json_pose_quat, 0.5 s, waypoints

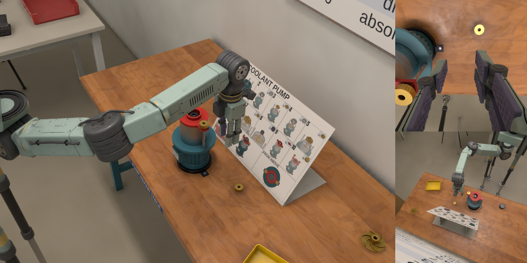R 808 -171 970, 0 0 -100, 16 -99 0, 37. Base. Camera 390 -959 1809, 28 68 -68, 93 -38 0
{"arm": {"position": [0.808, -0.171, 0.970], "rotation": [0.000, 0.997, 0.081, -0.001], "gripper": 0.037}, "base": [0.000, 0.000, 0.000]}

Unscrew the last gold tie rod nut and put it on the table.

{"arm": {"position": [0.787, -0.140, 1.012], "rotation": [0.002, 0.898, -0.440, -0.003]}}
